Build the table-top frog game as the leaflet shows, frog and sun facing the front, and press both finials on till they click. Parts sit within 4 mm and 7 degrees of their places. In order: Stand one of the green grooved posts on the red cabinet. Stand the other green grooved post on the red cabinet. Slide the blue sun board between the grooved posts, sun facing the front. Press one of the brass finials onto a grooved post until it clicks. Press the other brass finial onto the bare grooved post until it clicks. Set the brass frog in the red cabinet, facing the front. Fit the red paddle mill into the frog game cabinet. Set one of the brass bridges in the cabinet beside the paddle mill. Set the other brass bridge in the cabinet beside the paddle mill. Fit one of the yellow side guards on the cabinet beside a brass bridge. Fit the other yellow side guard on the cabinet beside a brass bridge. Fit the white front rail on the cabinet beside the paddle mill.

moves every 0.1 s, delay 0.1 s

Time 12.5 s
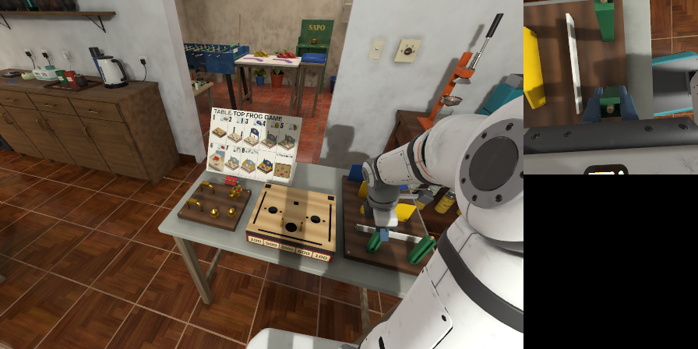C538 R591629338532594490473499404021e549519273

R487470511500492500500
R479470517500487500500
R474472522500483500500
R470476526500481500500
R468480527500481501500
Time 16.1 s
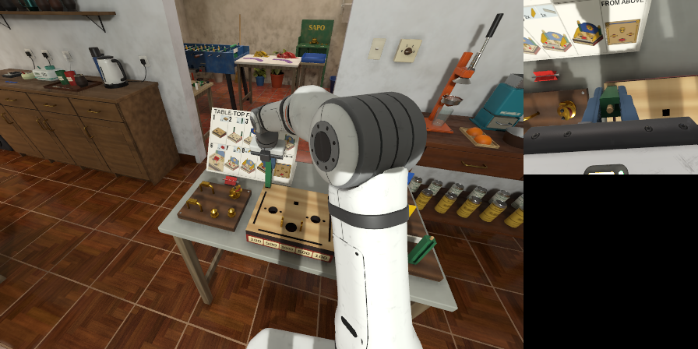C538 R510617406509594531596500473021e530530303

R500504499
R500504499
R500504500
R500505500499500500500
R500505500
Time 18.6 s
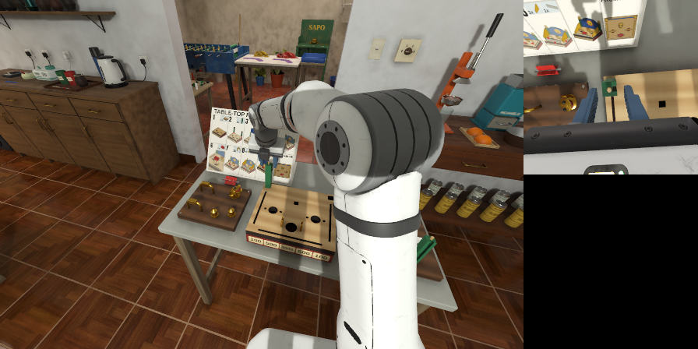C539 R509611401509595531596500472038e530528299

R524476474
R534483470
R540488468
R541492468
R542496469
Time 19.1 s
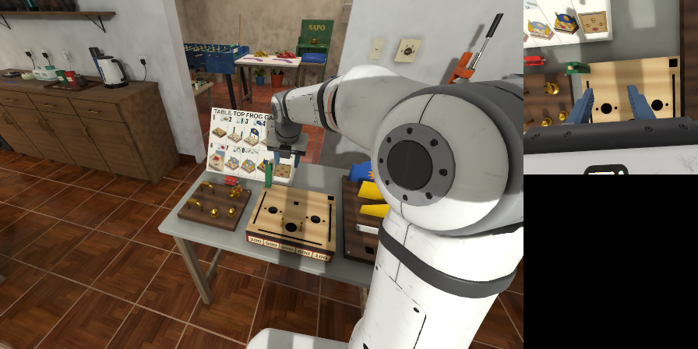C538 R525600386509595531596500473050e538521281

R543498470
R543499470
R543500470
R543502470
R543503470
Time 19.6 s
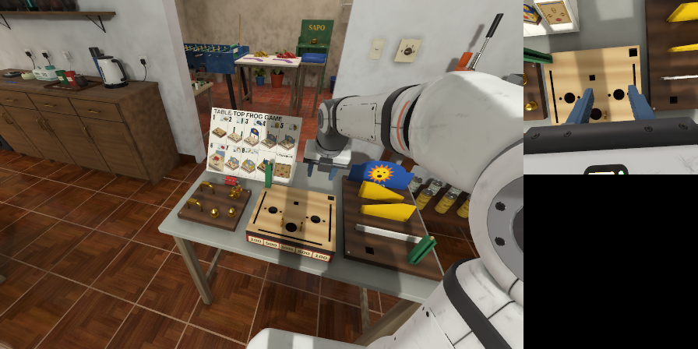C538 R549600369509595531596500473050e543518263

R544504471
R544504472
R544505472500501499500
R544506472
R544507472
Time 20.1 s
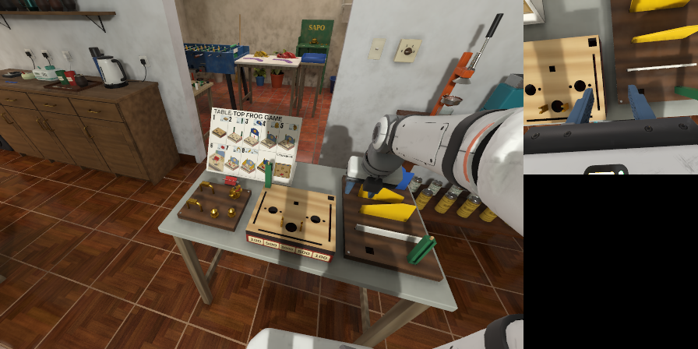C538 R572602353509595531596500472050e542518250

R544508473500500500500
R545509473
R545510473500500499500
R545513474
R544515476
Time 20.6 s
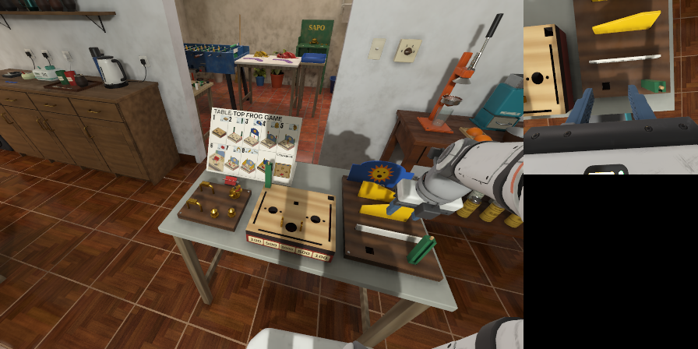C538 R596607337508594532596501473050e538518249

R543518478
R539521482
R529522490
R517520497
R507511500
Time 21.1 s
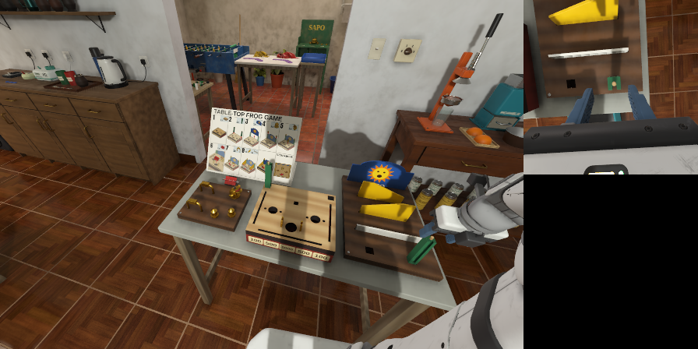C538 R615618328508594532596501473050e545517258

R502503500
hold
hold
R500509504
R501519507500501500500
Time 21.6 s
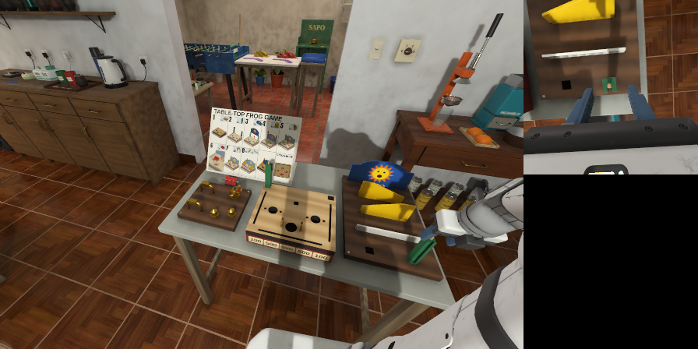C538 R617620328509594532596500472050e547517260

R502525509
R502526509500501499500
R502521508
R501515505500500500460
R501508502500500500460
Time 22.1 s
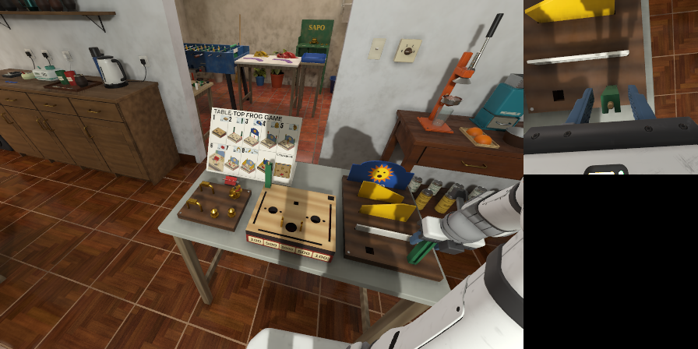C538 R617632332510594531596500471050e555518266

R501503501500500500460
R500500501500500500460
R500500500500500500461
hold
hold
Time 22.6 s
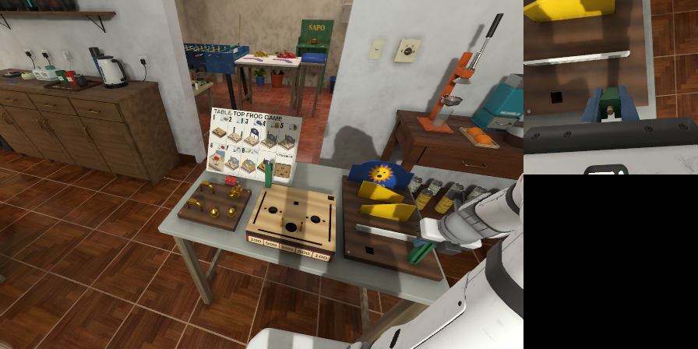C538 R618634333510594531596500471022e557519268

hold
hold
R500495500
R500490500
R500485500
R499481501
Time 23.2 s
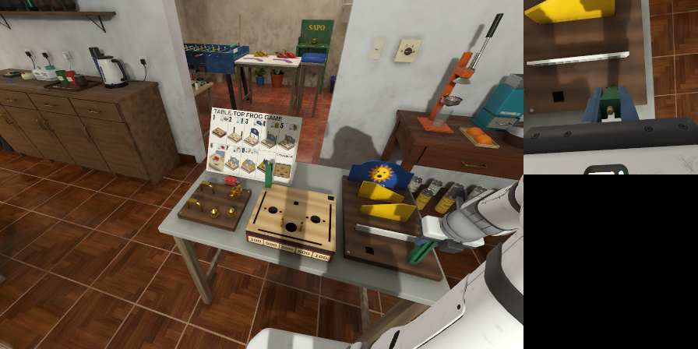C538 R618631333510595531596500471021e556519267

R495477505500503500500
R491475511500508500500
R487478516500513500500
R484484519500517500500
R482488520501518500500
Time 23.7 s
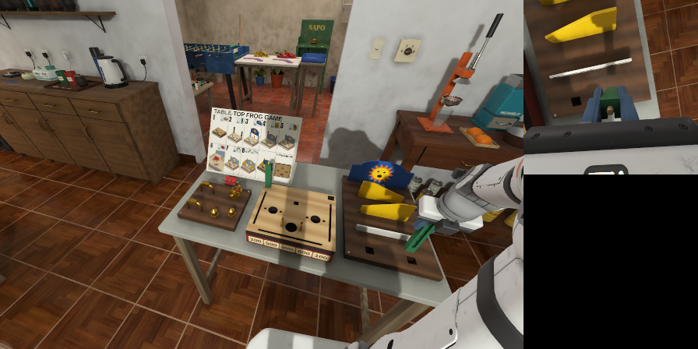C538 R613619338515595529590499457021e549518263

R481490521501519501500
R481491521500519501500
R481493522500519500500
R480494522500519500500
R480494521500520501500
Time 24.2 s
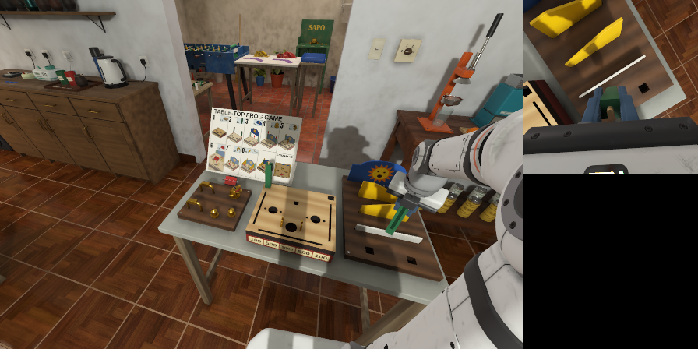C538 R603614350525594522570499429021e548518263

R480495521501520501500
R479496521501519500500
R479496521500519500500
R480496522500519501500
R480497522500519501500
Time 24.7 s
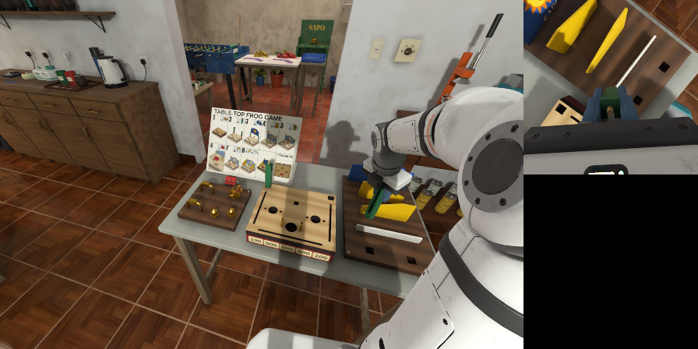C538 R592612362531594512539499408021e549519272

R479498521500519500500
R479498521500519500500
R479499521501519500500
R479500522501519500500
R479501521500518501500
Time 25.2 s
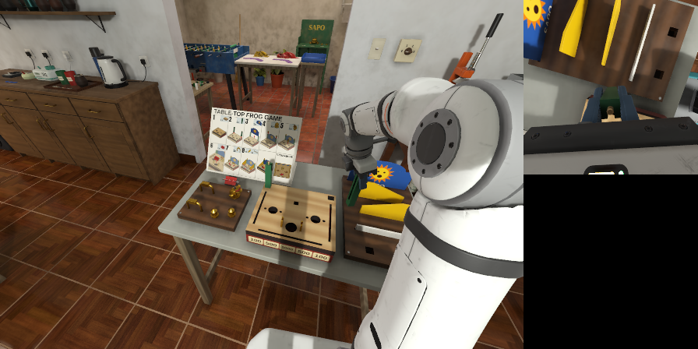C538 R580611374534594501504499400021e548522286

R479503521500518501500
R481504519500517500500
R484508515500513500500
R489510511500508500500
R495506505501504500500
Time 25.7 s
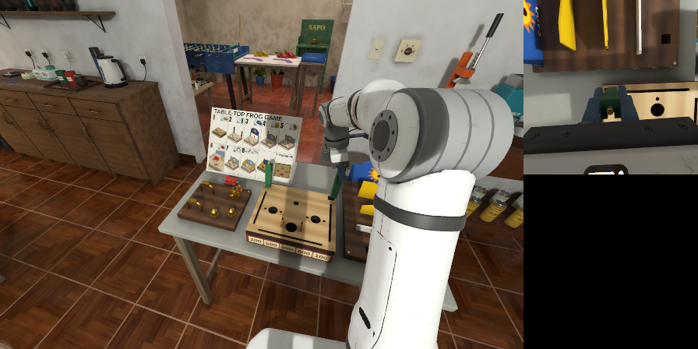C539 R571614384532594491475499403021e547527300

R499502501
hold
R500500500
hold
R501501501
R501502502499501499500
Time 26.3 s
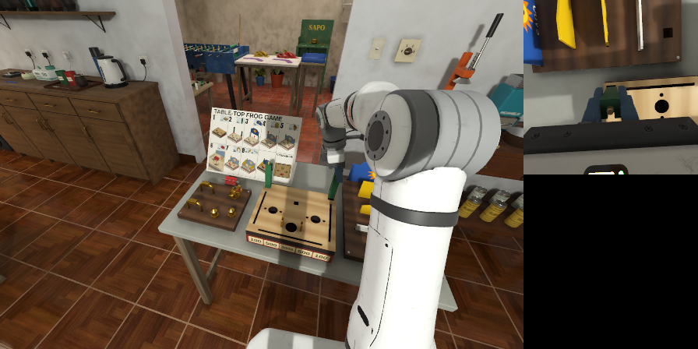C538 R570615385532594491473500404021e546528302

R501503501
R500504500500500500500
R500505499
R500505500
R500506500
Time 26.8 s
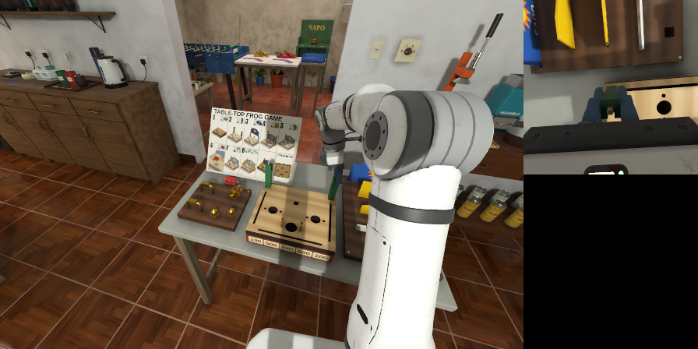C538 R570617385532594490472499404021e546529304

R500506500
R500505500
R500504500
R500505500
R500505500
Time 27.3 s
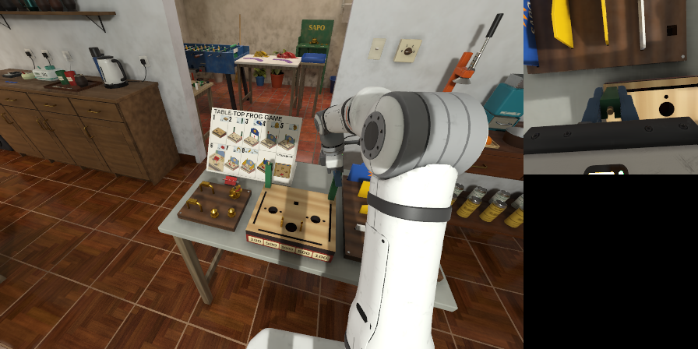C538 R570620385532594490472499404021e546530305

R500505500
R500505500
R500505500
R500504500
R500502499
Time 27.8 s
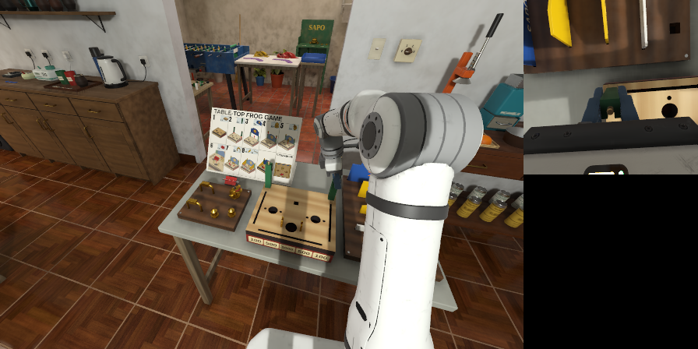C538 R570623385532594490472499404021e546530306

hold
hold
hold
R500501500500500500517
R500500500
hold
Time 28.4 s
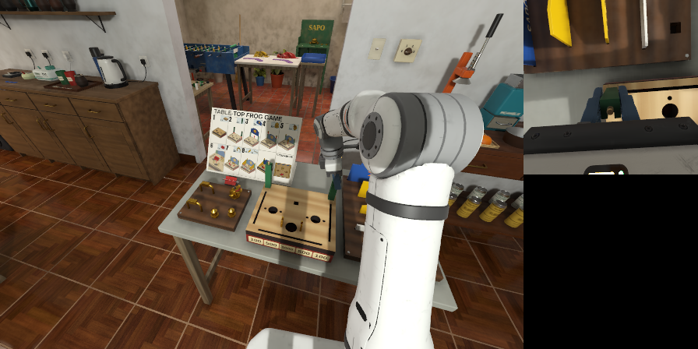C538 R570623385532594490472500404027e546530306

hold
R499495500
R497491500
R495486501
R494482502
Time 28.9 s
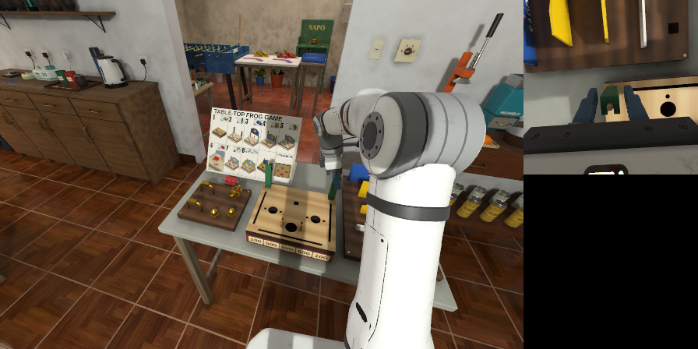C538 R569621385532594490472499404038e546530305

R492478502
R492476503
R497476506
R506477510499500500496
R519481517
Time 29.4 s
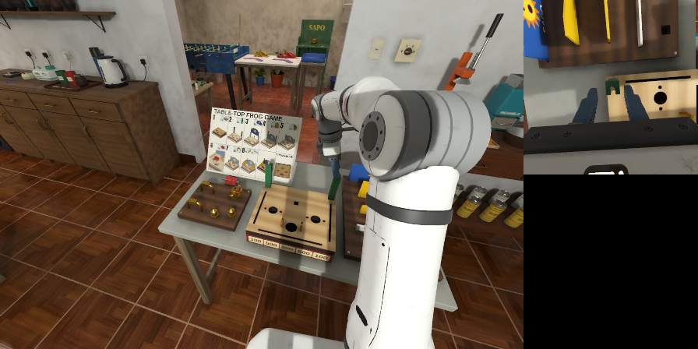C538 R567608388532594490472500404038e545529303

R531487524
R539493526500500499500
R543497526
R543500526
R544503525
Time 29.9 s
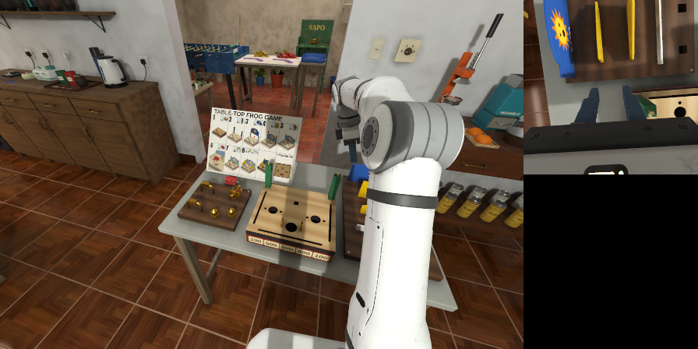C538 R586603401533594489472499404034e552535314

R544505524500499499500
R544507524500499498500
R543510523
R542514521
R541518518
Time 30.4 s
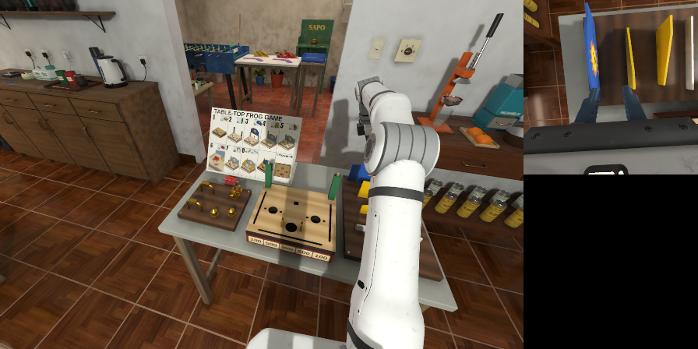C539 R610607413534593489473499404034e563550328

R536522514
R526521508500500499500
R515517503
R506510501501500499500
R502503500
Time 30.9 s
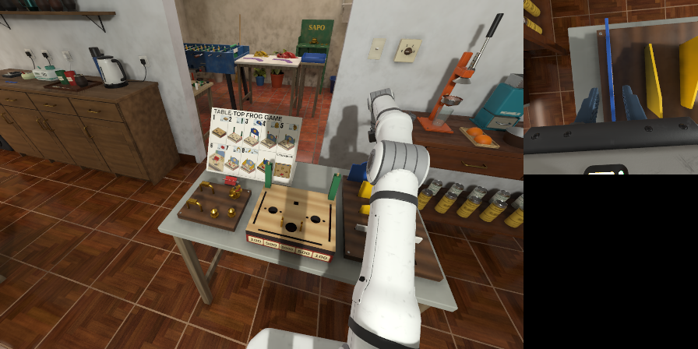C539 R624618418535593489473499404034e572565337

hold
hold
R504508498500500499500
R508517496
R510523496
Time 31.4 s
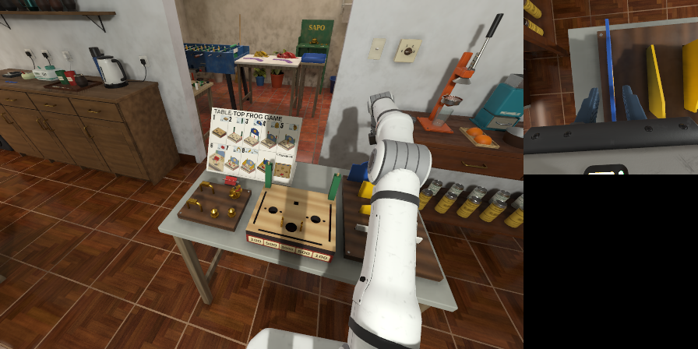C538 R626621418536593489473500404034e573564337

R510524496500501500500
R508521497
R506515498500500500466
R503507499
R501503499
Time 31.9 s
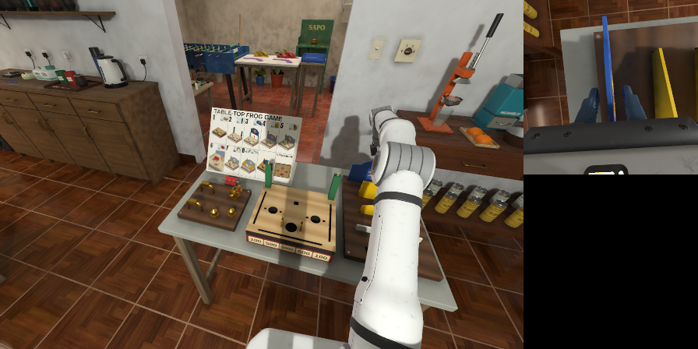C538 R630631416536593489472499404033e575565336

hold
hold
hold
hold
hold
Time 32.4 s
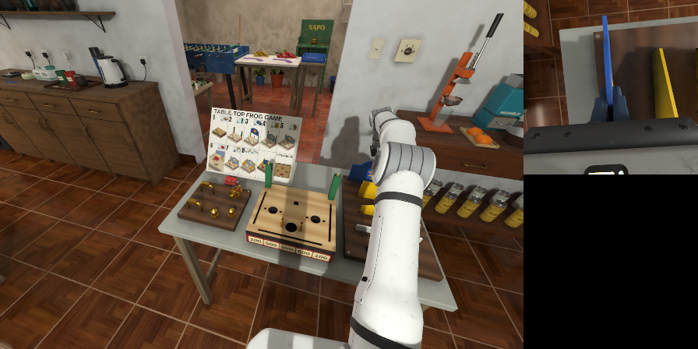C538 R630632416536593489472499404006e575565336

hold
R500495500
R500490500
R500484500
R498480500
R491477501
R481475502
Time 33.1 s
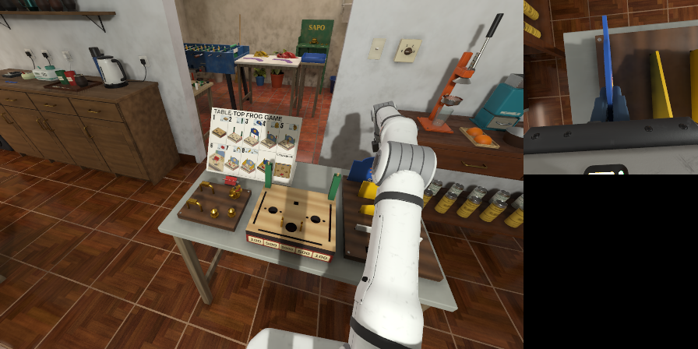C539 R630626416536593489472500404006e575565336

R469472502
R459470501
R455471498
R454472496
R453474494
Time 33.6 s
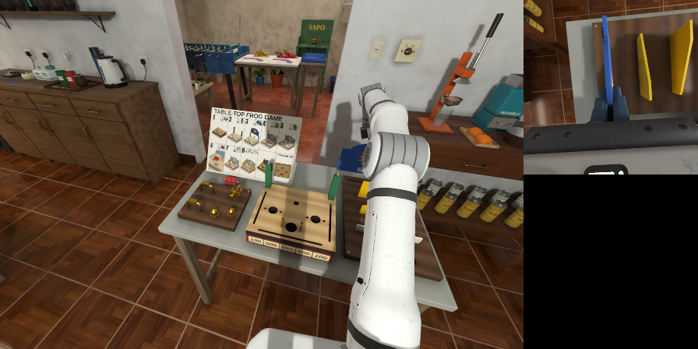C539 R612611417536593489472500404006e566557334

R452475492
R453475490
R453476488
R453477486499500501500
R453478485
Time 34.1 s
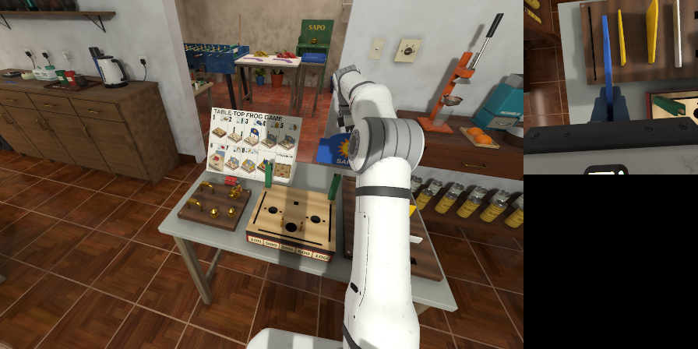C538 R586597413536593489472500404006e553546326

R454479484
R454480482
R454481480
R454483479
R455485477500500501500
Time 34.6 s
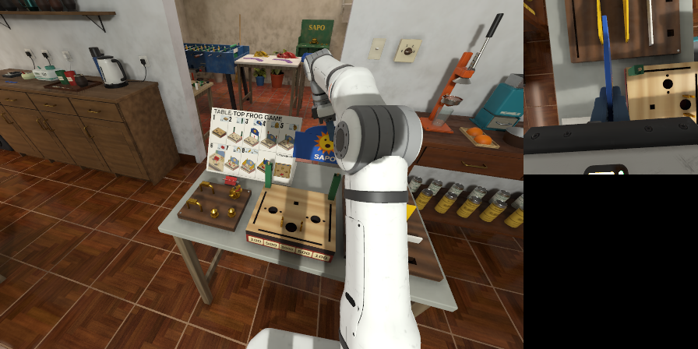C538 R561586404536593489472499404006e542538317

R459489478
R469496483
R480502489
R491503494
hold
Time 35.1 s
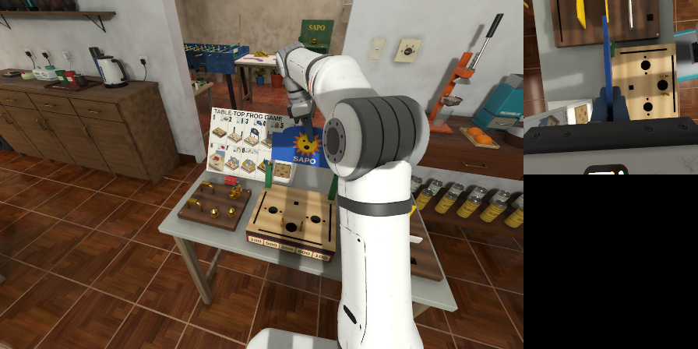C538 R542582394535593489472499404006e536532308

hold
hold
hold
R501501501
R501502502501500499500
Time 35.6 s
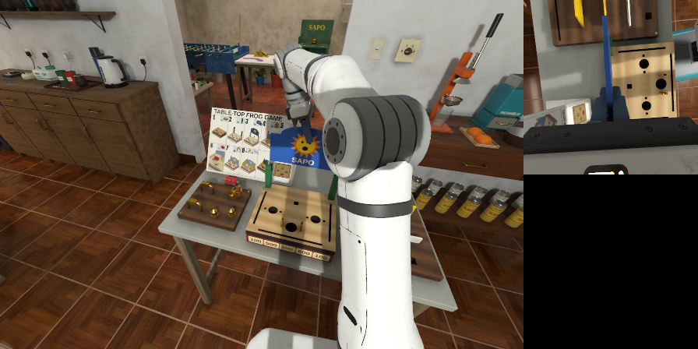C538 R541583393535593489472499404006e535532308

R501503501
R500504500
R500505500
R500505500
R500505499
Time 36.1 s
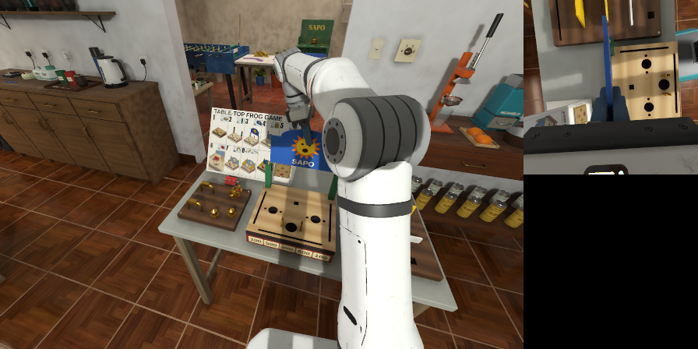C539 R541585394536593490472500404006e535532308

R500505499
R500505500
R500505500
R500505500
R500505500
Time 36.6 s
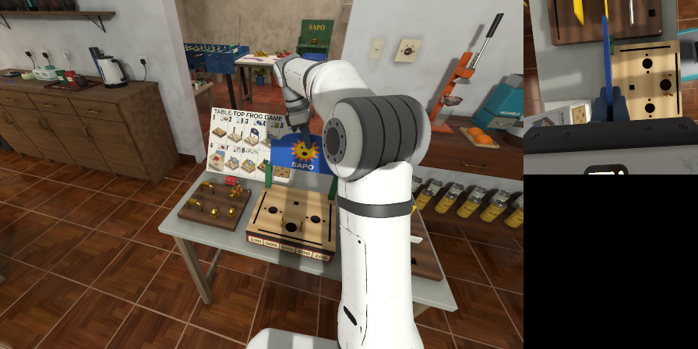C538 R541588394536593490472500404006e535532308

R500505500
R500504500
R500502499
hold
hold
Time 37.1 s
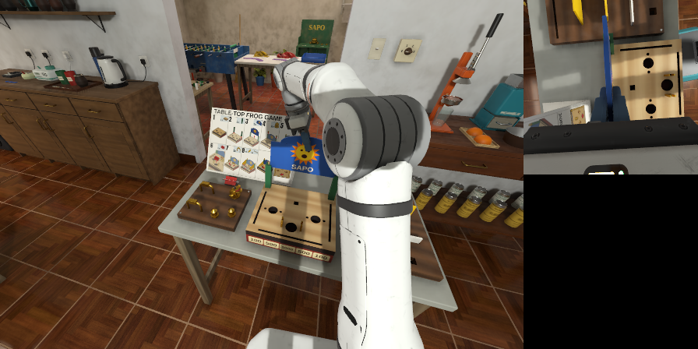C538 R541591394536593490472500404006e535532308

hold
R500504500
R500510500
R500518500
R499524500
R499528500
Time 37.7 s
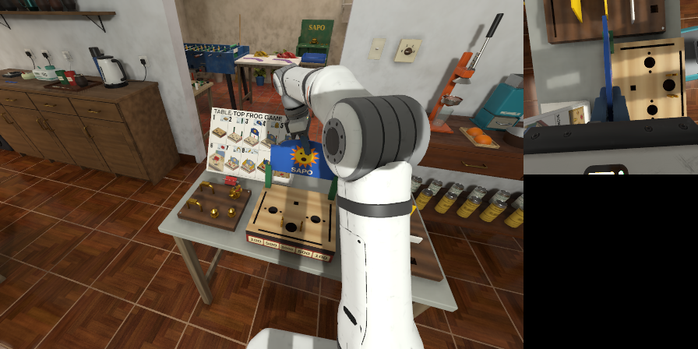C538 R541595394536593490472500404006e535532308

R500529500
R500527499499500500500
R500524499
R500519500
R500514500
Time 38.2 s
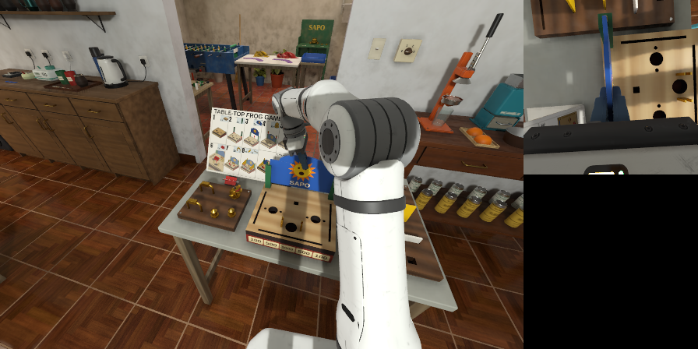C539 R541610394536593489472499404006e535533311

R500509500
R499506500
hold
hold
hold
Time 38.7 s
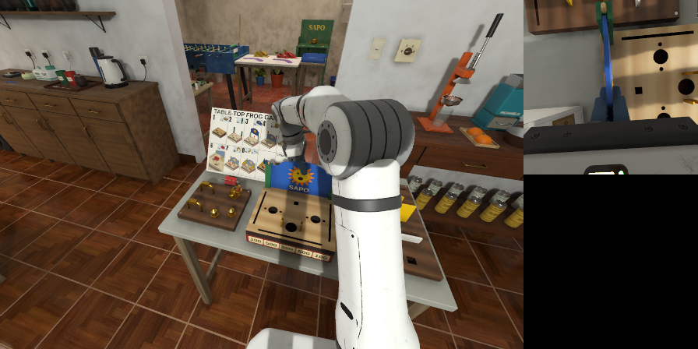C538 R541615394536593489472499404006e535534312

R500500500500500500518
R501499500
hold
R500498500
R498495500
R496491500
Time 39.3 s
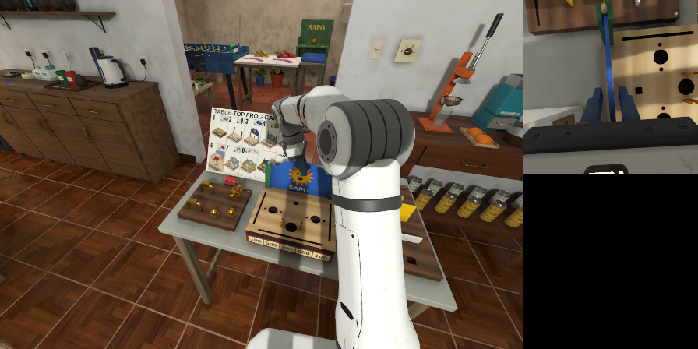C538 R541615394536593489472499404024e535534312

R494486501
R493482502
R491478503
R489475502
R484478500500497500500
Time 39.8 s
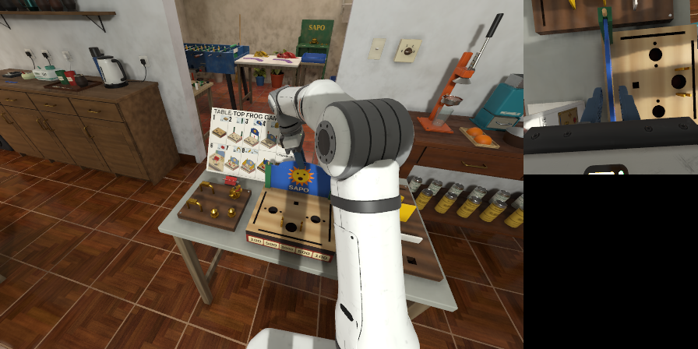C538 R538606395536593489472499404024e534534311

R478483497500493500520
R473491493500488500500
R470498491500484500500
R469503490500482500500
R468506489500481501500
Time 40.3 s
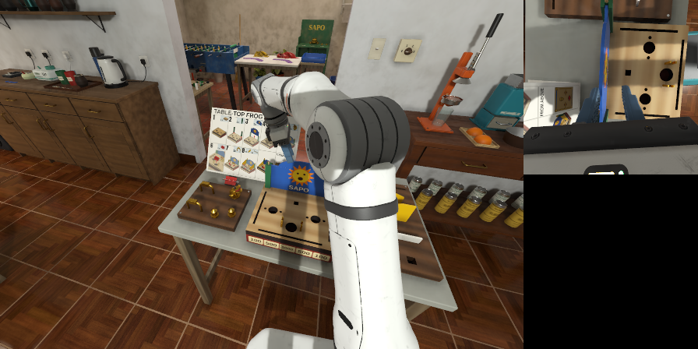C538 R525599393537593495489499401036e529532307

R468507489500481501500
R469508488500481501500
R469509489500481501500
R470510489500481500500
R470511489500481500500
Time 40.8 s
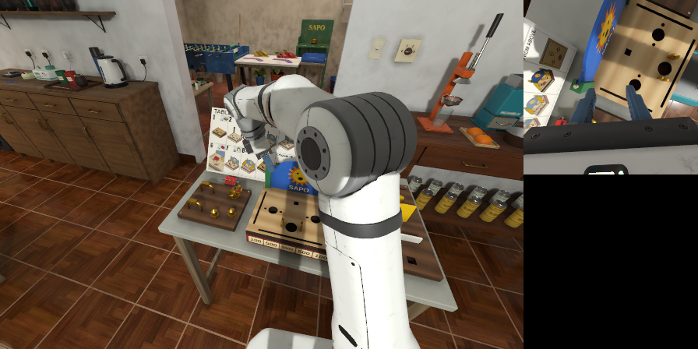C538 R508603387536593509525499403044e525528299

R469512489500481501500
R470512489500481501500
R470513489499481501500
R470513489499481501500
R470514489500481500500
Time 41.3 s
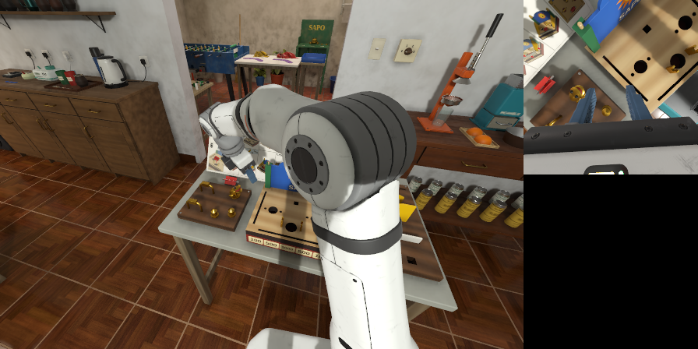C538 R491610381530593520558499419044e521527294

R470515489500482500500
R470515490500482501500
R471516490500481501500
R472517490500481501500
R472519491499481501500
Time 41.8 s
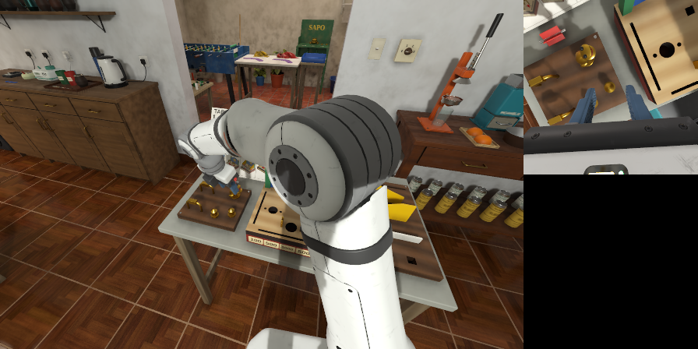C538 R474618375520593529583499444044e516527291

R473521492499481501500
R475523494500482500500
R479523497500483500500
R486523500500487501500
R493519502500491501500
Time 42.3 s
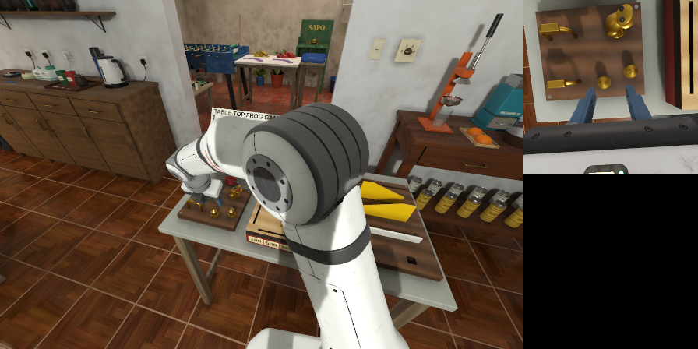C538 R461630372509594534597499476044e511530292

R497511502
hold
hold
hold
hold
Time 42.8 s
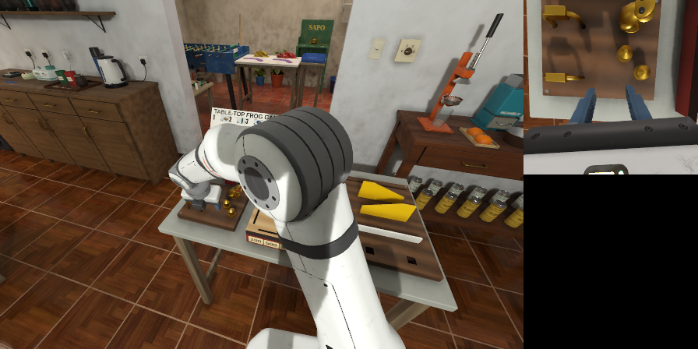C538 R458636372506594534599500484044e509531294

R505496505500499500500
R511493512500497500500
R518496520500493500500
R522501526500490500500
R521504524500491500500
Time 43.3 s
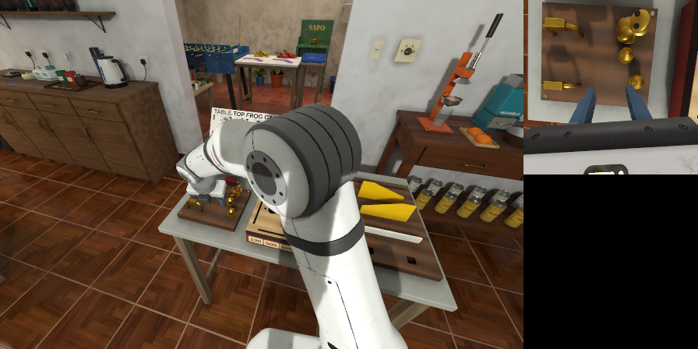C538 R463634377504594534599500490044e512531296

R515504518501494499500
R508502509
hold
hold
hold
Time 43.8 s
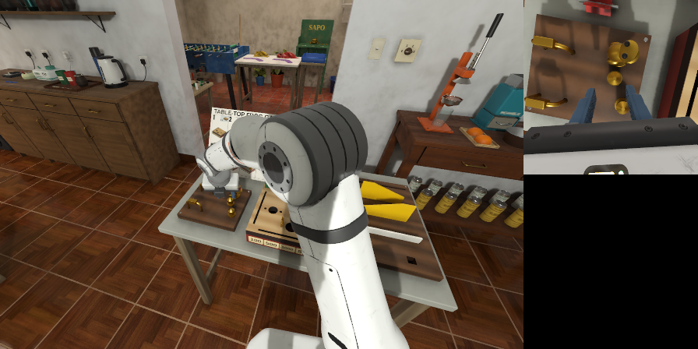C538 R470636385501594535600499499044e514532299

R504500504500501500500
R507501507500502500500
R505501505
R502500501
hold
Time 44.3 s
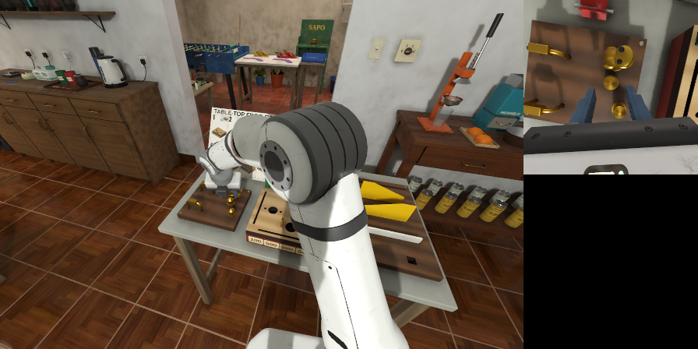C538 R472636387502594535600499497044e515532300

hold
R499508504
R499517508
R500523510
R500523510
